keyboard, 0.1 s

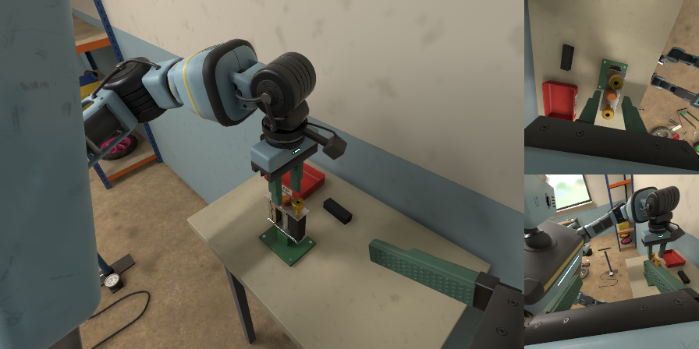R 45 216 90, -68 29 68, 71 0 71, 110. L 19 382 375, 1 100 0, -75 0 -67, 38. Base. Camera 541, -5 67 74, 100 7 0

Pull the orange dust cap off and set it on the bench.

L> f5
